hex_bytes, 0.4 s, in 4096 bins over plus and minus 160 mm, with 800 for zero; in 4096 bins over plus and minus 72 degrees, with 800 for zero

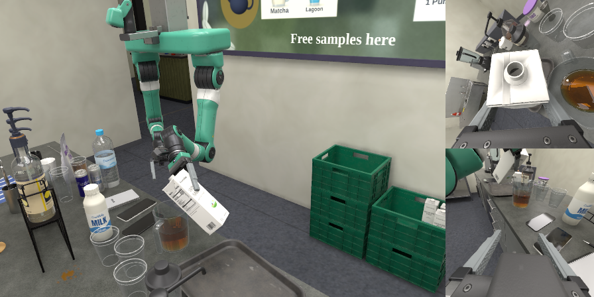R -292 652 1297, 20 41 -89, -98 0 -22, 80. L -144 539 936, 28 53 -80, -66 71 24, 69. Base. Camera 1624, -3 38 92, 100 7 0

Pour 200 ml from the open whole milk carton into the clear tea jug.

80080080080080080000074C8088888FB8018D835F800800800
